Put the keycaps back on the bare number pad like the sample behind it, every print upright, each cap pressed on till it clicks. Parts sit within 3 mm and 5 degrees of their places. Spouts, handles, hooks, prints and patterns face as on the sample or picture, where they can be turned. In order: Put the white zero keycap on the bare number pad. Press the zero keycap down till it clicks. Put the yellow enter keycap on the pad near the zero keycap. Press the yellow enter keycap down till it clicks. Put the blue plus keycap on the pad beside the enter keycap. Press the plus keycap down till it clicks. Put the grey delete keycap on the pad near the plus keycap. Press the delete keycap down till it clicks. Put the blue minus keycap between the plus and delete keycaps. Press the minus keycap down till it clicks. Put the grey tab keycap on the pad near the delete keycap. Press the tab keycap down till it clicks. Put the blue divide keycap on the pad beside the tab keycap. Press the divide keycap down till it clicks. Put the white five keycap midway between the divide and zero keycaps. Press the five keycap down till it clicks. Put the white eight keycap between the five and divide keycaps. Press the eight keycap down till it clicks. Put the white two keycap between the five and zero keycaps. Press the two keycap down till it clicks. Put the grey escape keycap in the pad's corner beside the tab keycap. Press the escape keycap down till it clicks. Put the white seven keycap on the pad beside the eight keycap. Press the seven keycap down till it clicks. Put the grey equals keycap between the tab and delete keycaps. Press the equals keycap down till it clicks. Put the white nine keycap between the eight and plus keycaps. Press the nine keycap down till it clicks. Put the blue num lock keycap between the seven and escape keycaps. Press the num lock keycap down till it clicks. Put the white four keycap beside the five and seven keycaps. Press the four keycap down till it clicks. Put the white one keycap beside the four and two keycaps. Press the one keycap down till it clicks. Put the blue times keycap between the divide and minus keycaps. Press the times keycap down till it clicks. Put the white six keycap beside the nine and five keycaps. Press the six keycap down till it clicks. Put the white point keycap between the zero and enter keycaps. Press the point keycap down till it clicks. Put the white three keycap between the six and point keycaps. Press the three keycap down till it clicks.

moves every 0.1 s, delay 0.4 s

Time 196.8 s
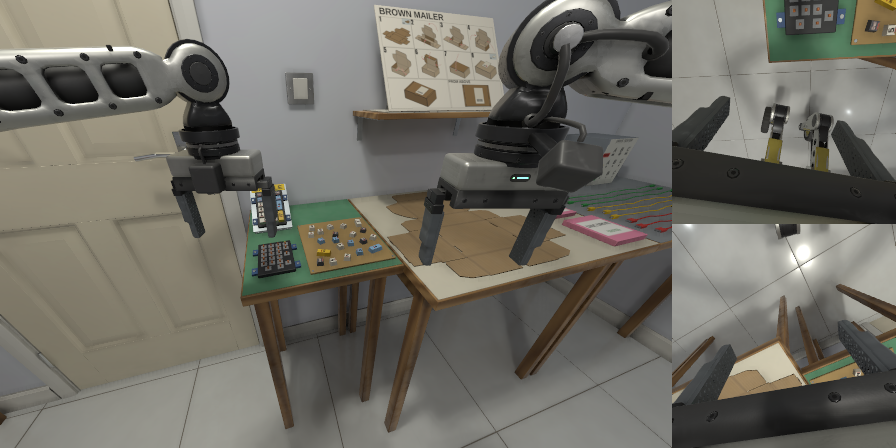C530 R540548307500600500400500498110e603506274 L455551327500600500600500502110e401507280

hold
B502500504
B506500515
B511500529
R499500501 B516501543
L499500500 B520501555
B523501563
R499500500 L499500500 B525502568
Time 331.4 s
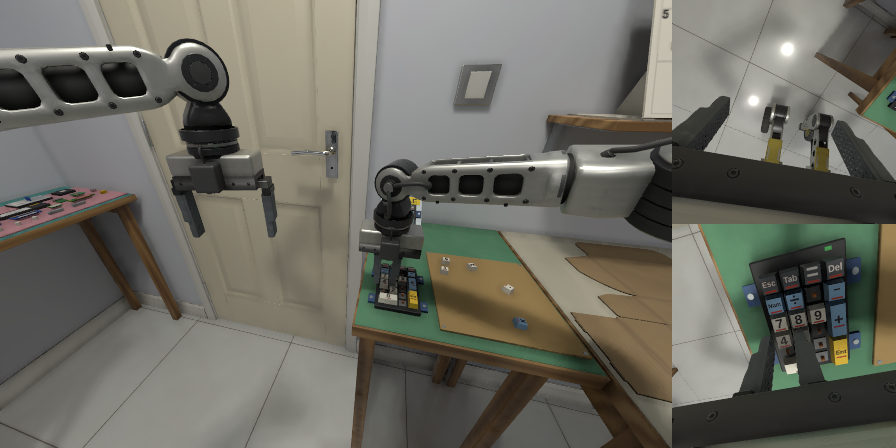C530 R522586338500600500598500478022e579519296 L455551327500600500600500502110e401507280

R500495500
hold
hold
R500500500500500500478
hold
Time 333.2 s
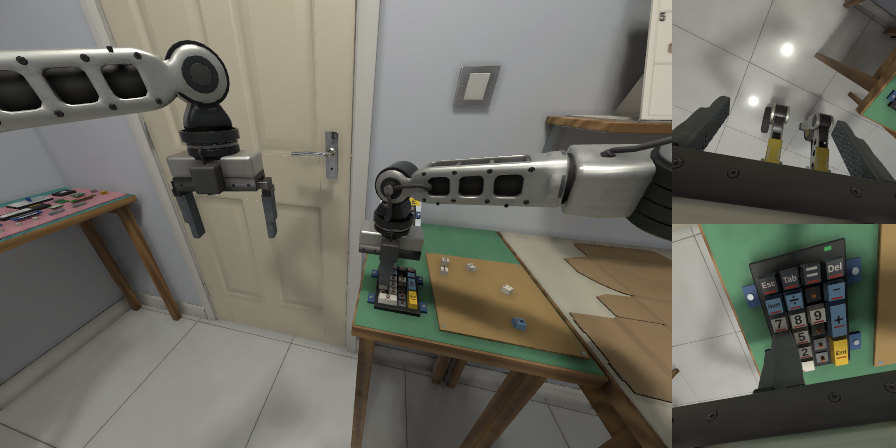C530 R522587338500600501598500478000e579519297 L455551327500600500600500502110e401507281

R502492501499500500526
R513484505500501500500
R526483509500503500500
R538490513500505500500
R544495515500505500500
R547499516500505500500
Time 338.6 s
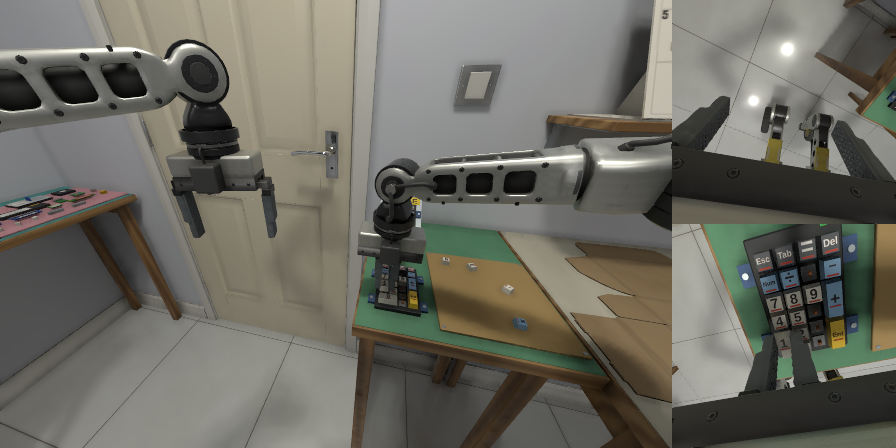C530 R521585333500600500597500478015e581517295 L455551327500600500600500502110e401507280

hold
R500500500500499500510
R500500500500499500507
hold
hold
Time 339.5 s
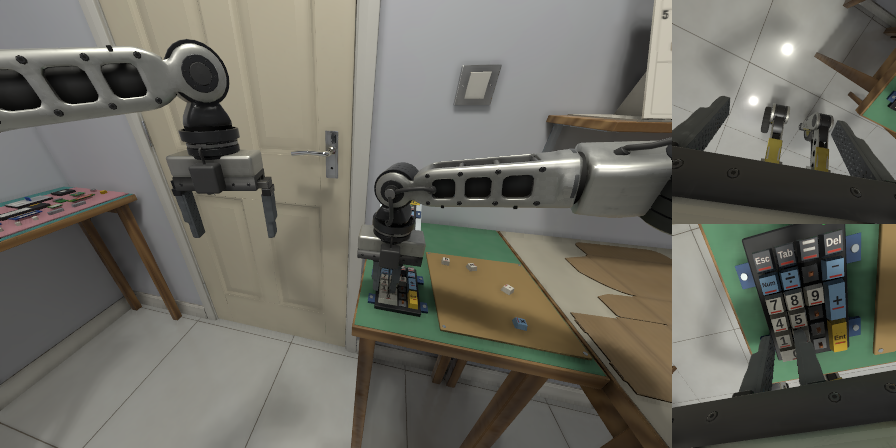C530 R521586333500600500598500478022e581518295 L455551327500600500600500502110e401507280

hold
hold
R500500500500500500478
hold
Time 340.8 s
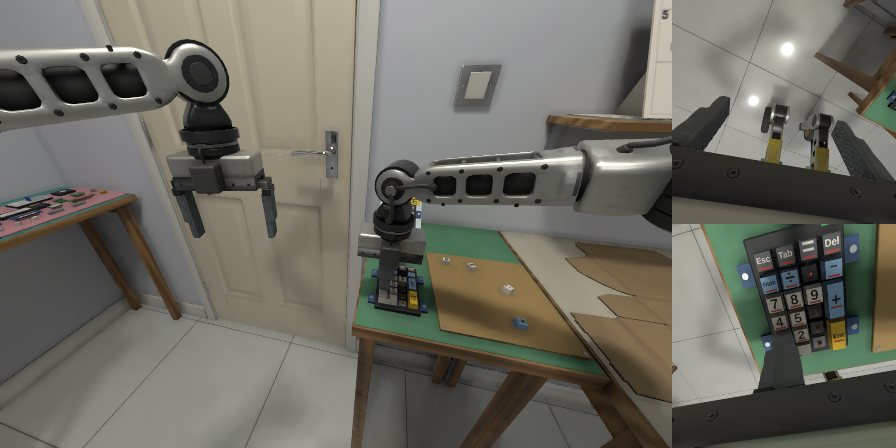C530 R521586333500600500598500478000e581518295 L455551327500600500600500502110e401507280

hold
hold
R500502500
R503491499499502500526
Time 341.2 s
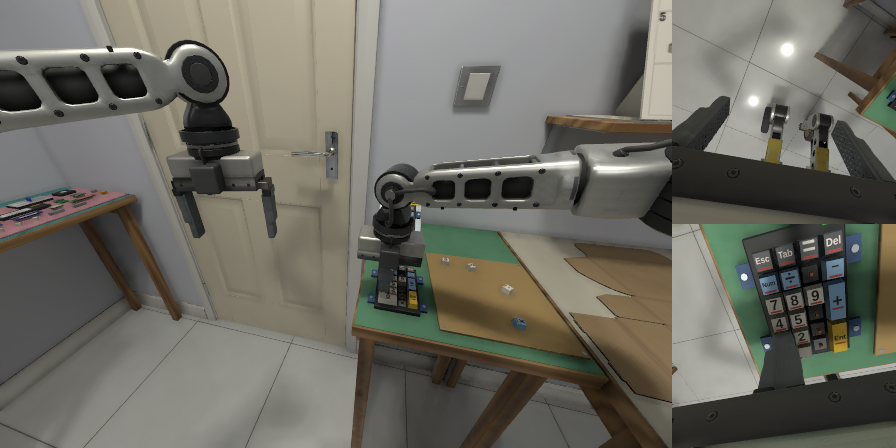C530 R520587334500600501598500478000e581518296 L455551327500600500600500502110e401507281

R516484495500513500500
R531483490500526500500
R545490487500537501500
R553495485500544500500e541493469
R556498483500546500500e540496465
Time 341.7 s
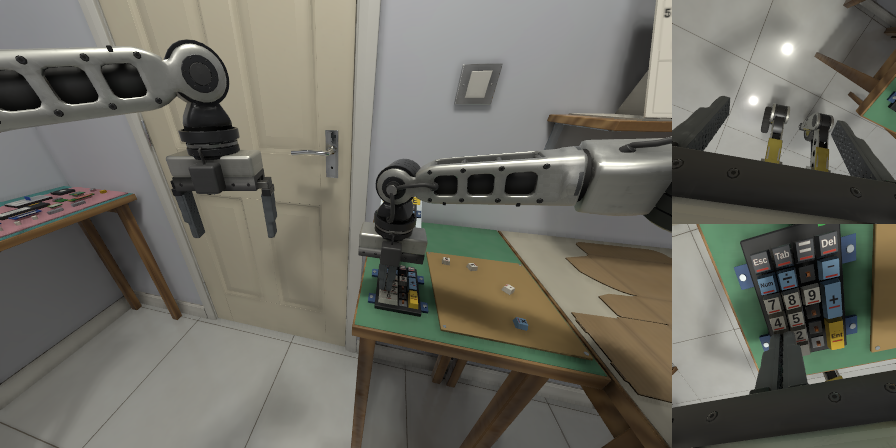C530 R522584332500600500597500475018e581517295 L455551327500600500600500502110e401507280

R556499482500546500500
R556501482499546500500
R555503483499546500500
R550506485499542499500
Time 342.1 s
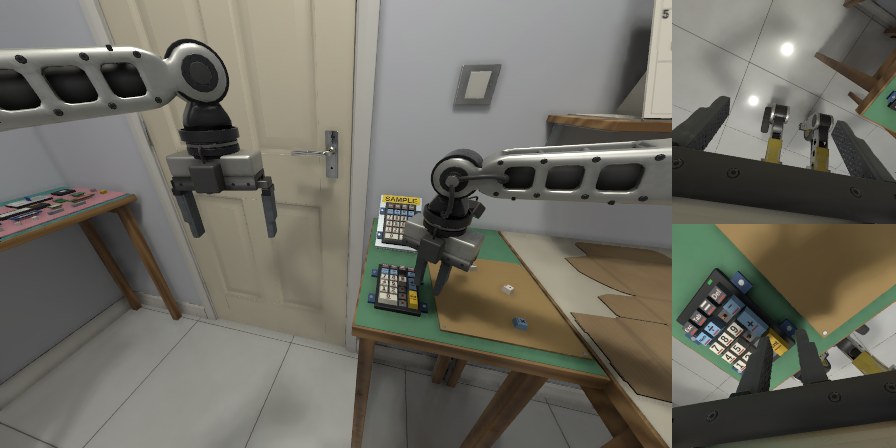C530 R543580327500600500566500425026e596514285 L455551327500600500600500502110e401507280

R543508487500535499500
R529509491500524499500
R517509495500514500500
R507506498499506500500
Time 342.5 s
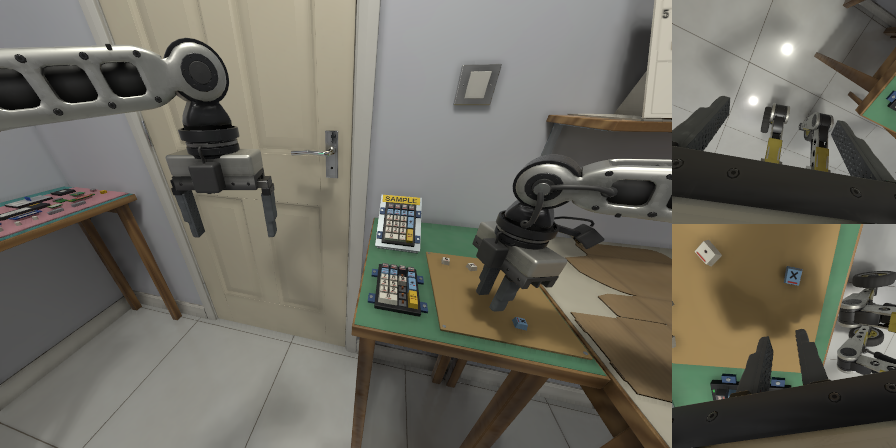C530 R567581320499600500502500400026e614517268 L455551327500600500600500502110e401507280

R502502500
R500500501500500499500
hold
hold
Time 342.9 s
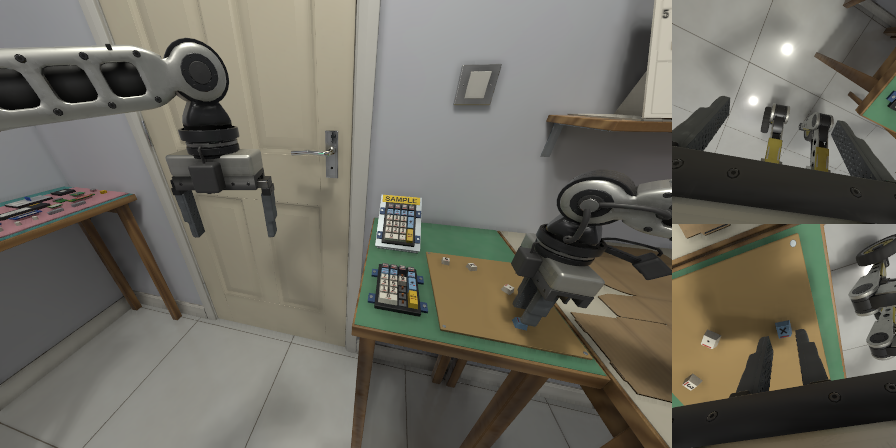C530 R579584316499600500470500405026e620523258 L455551327500600500600500502110e401507280

R500505499500501500500
R500510499
R500511499
R500509500
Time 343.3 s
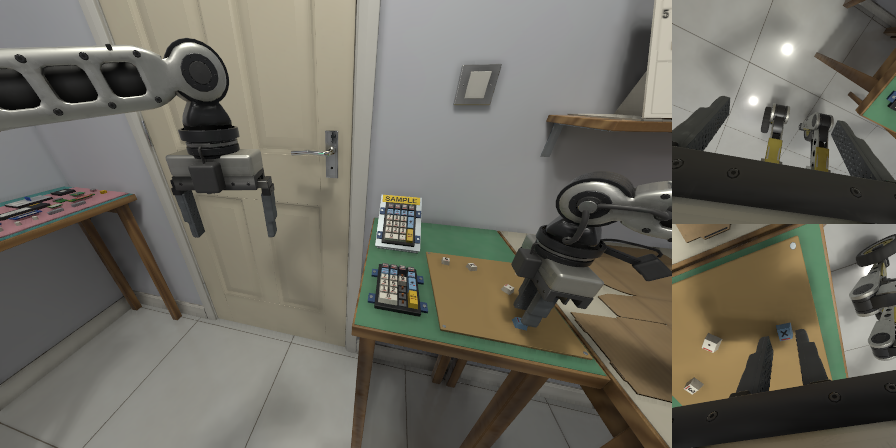C530 R579585316500600500470500405026e620523258 L455551327500600500600500502110e401507280

R500505500
R500503500
hold
hold
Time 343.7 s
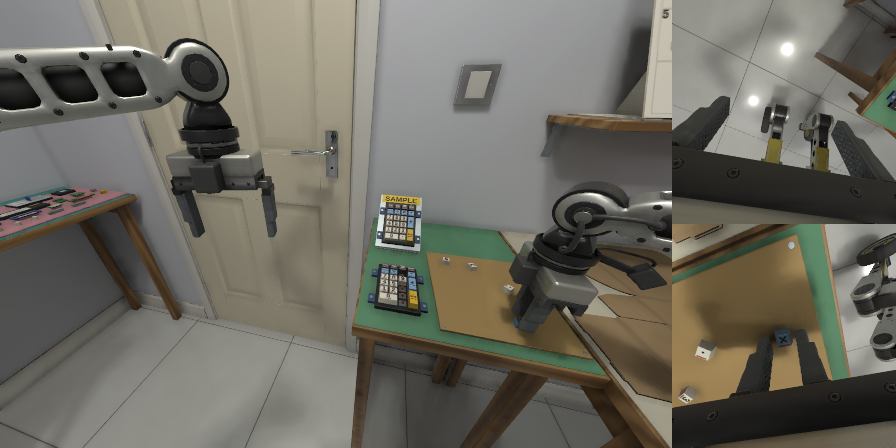C530 R579588316500600500469500405026e621524258 L455551327500600500600500502110e401507280

R500500500500500500474
hold
hold
hold
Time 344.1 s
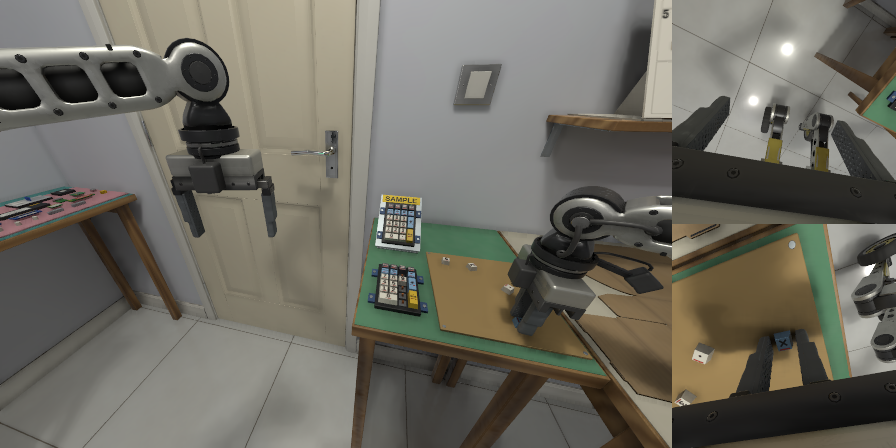C530 R579590316500600500469500405026e621525258 L455551327500600500600500502110e401507280

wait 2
R500493500
R498488501500498500500
R491488506500491500500
R481489513500481500500
R470489521500468500500
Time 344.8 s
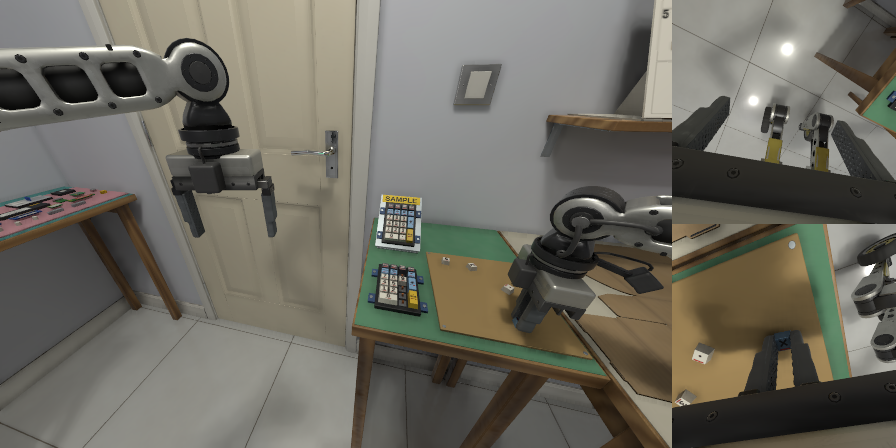C530 R579590316500600500469500405015e621525258 L455551327500600500600500502110e401507280

R461489526500458500500
R455492529500453500500
R453495530500451500500
R453499530500450501500
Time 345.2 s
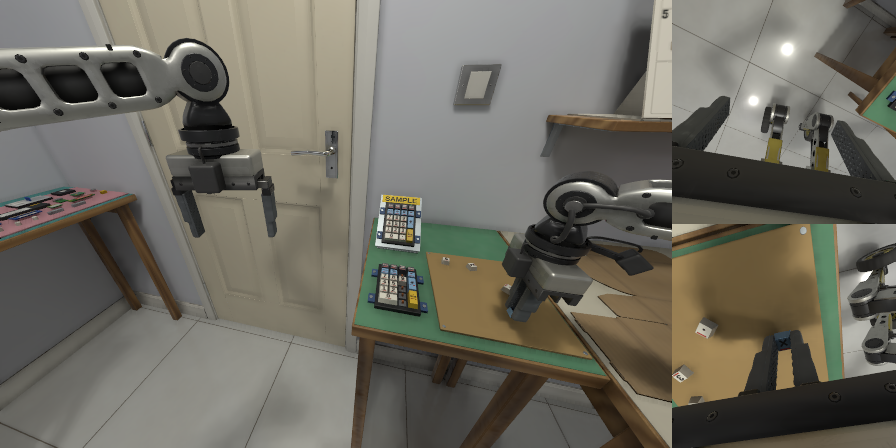C530 R574584319500600500484500401015e618522262 L455551327500600500600500502110e401507280

R454501530501451501500
R459503528501456501500
R465505524501462500500e466503523
R476506516501474500500
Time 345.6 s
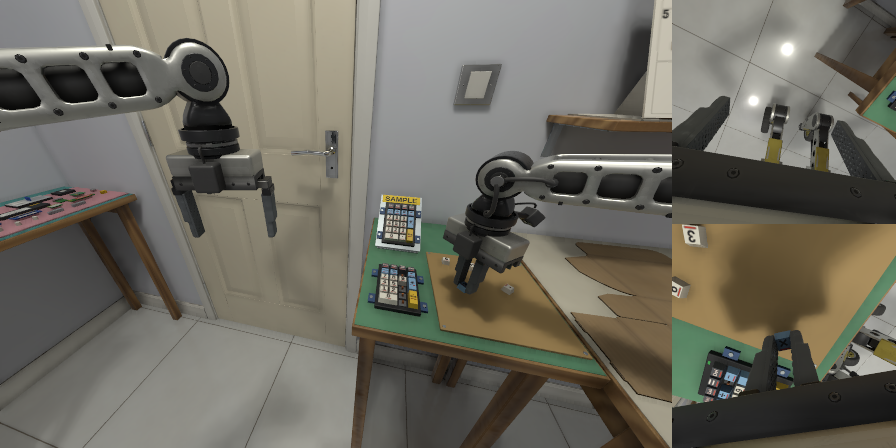C530 R555581331501600499551499414015e604518279 L455551327500600500600500502110e401507280

R487505509501485500500
R495503504500493500500
R499501502500498500500
hold
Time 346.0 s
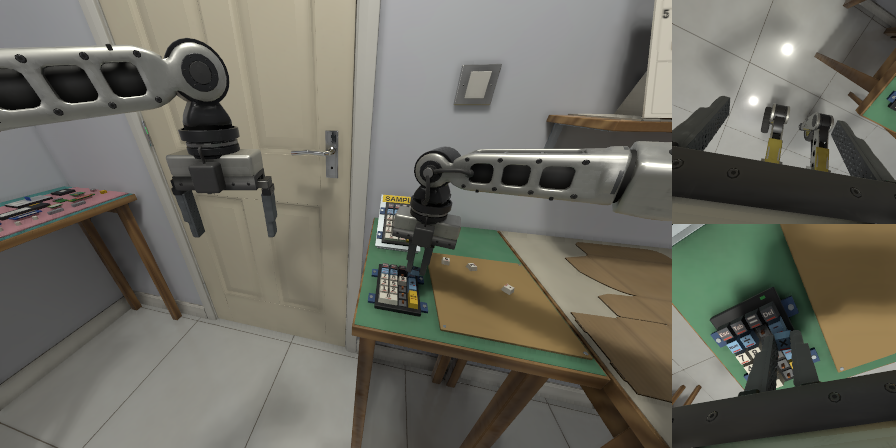C530 R536582342500600499593500464015e588519292 L455551327500600500600500502110e401507280

hold
hold
hold
R500503499
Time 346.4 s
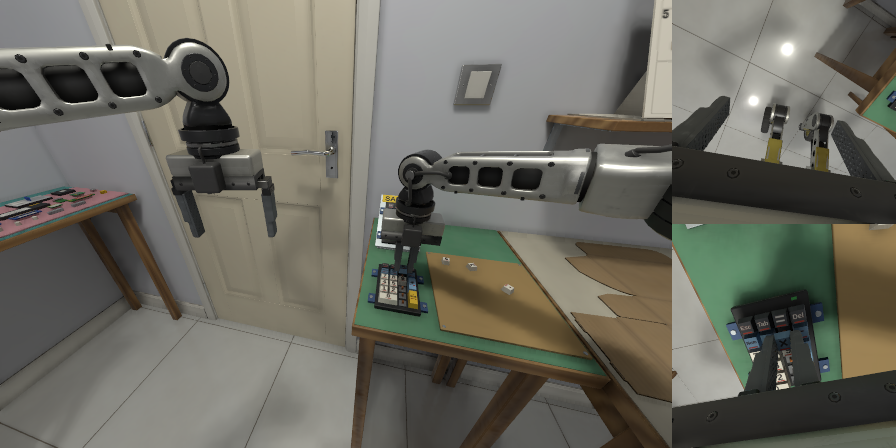C530 R533583345500600500598500478015e584520295 L455551327500600500600500502110e401507280

R500506499
R501507499
R500505500
hold
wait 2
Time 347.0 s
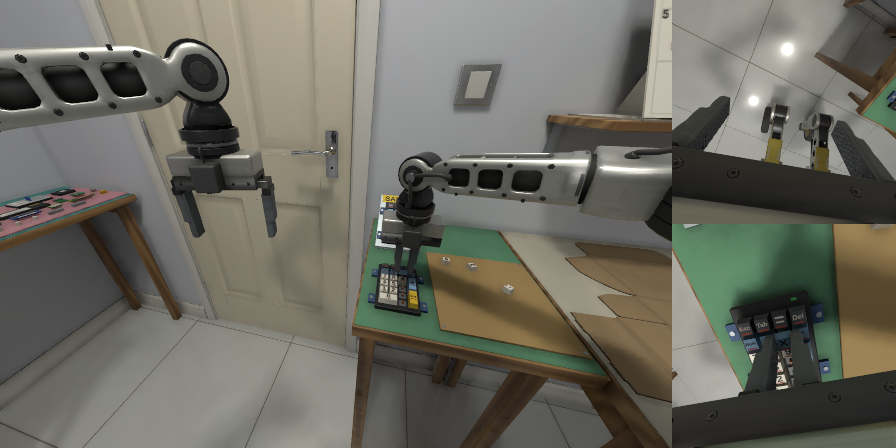C530 R533585345500600500598500478015e584521295 L455551327500600500600500502110e401507280

R500500500500500500510
R500500500500500500507
hold
hold
R500498500
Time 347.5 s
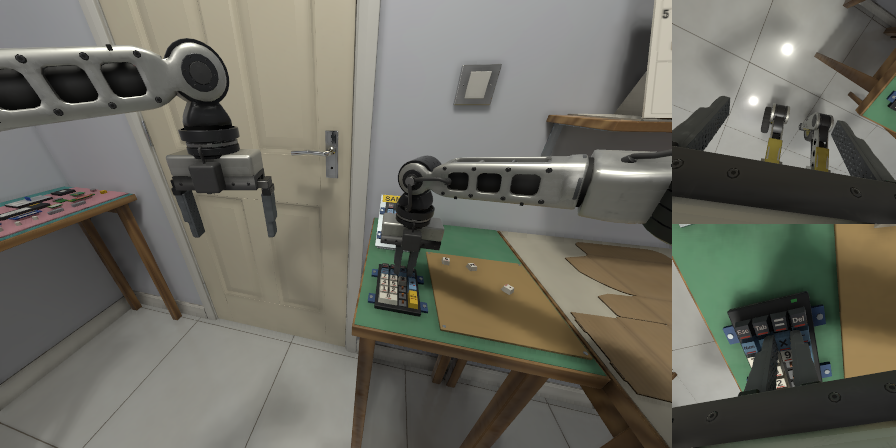C530 R533586345500600500598500478015e584521295 L455551327500600500600500502110e401507280

R500495500
R500494500
hold
hold
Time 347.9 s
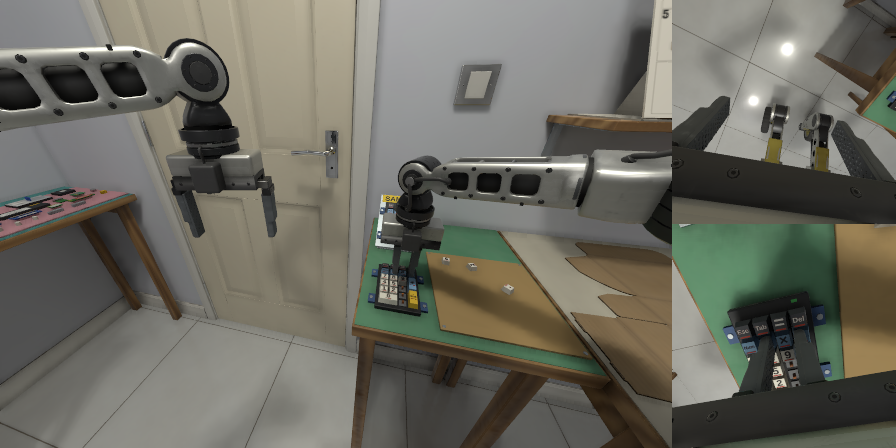C530 R533586345500600500598500478022e584521295 L455551327500600500600500502110e401507280

hold
R500499500500500500478
hold
R500500500
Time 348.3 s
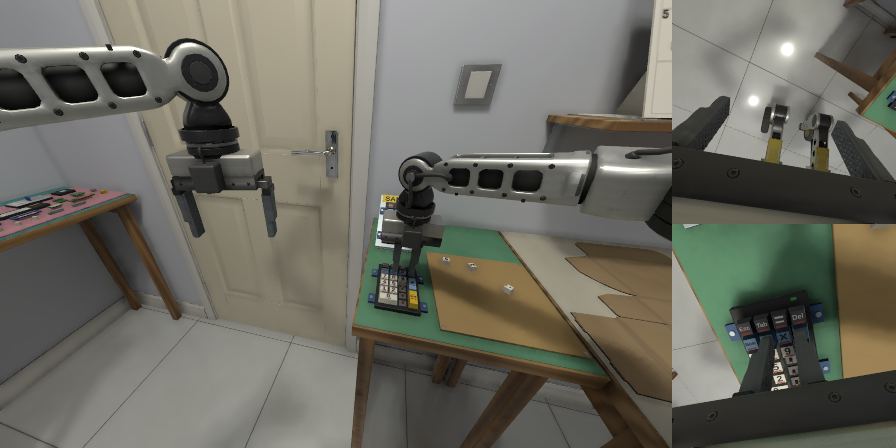C530 R533584345500600500598500478022e584521295 L455551327500600500600500502110e401507280

hold
R500502500
R500505500
R500508500
R500509500
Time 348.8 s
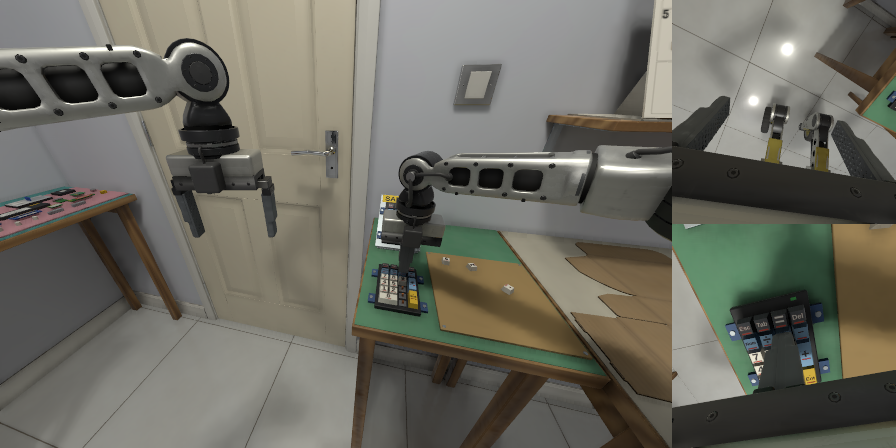C530 R533584345500600500598500478000e584520295 L455551327500600500600500502110e401507280

R500510500
R500514500
R500515499
R501515499
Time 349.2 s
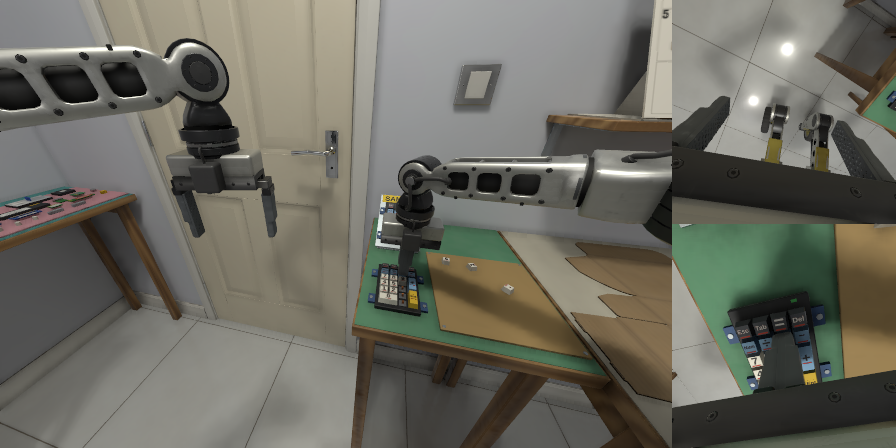C530 R533586345500600500598500478000e584521295 L455551327500600500600500502110e401507280

hold
hold
R500502500
R503491501499500500526
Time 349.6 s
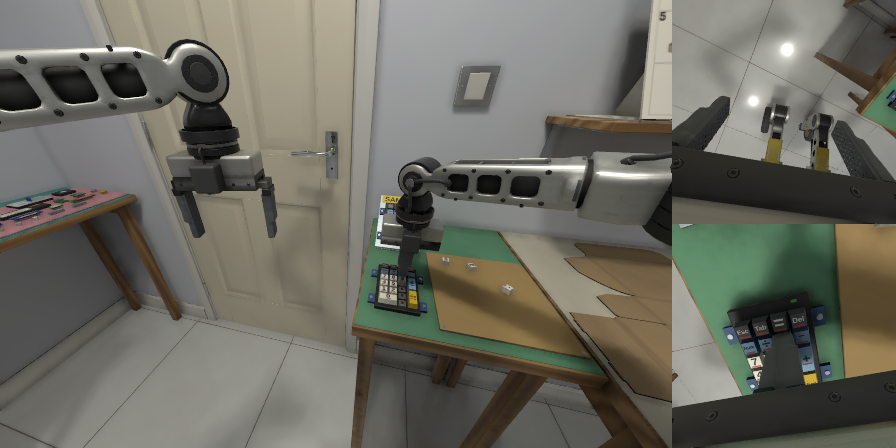C530 R533586345500600501597500478000e584522295 L455551327500600500600500502110e401507281

R515484507500502500500
R529483514500504500500
R542491521500506500500
R549498524500507500500
R548504522500507500500
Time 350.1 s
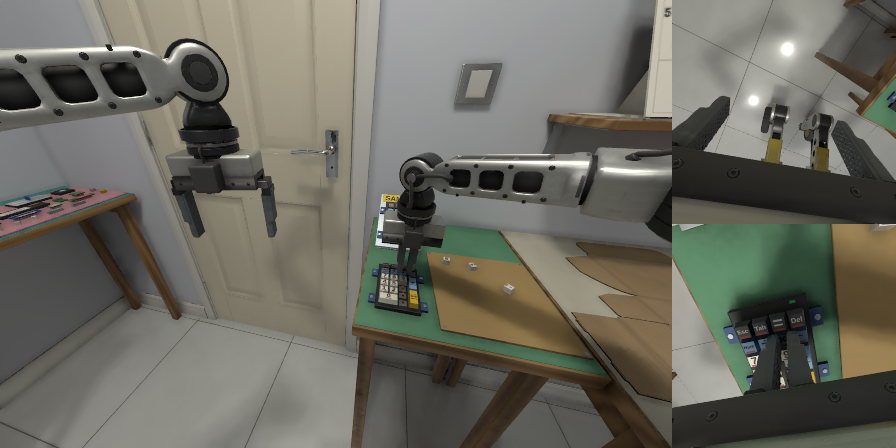C530 R534584345500600500597500478023e584521294 L455551327500600500600500502110e401507280

R541508519500506500500
R528510513
R516509508500502500500
hold
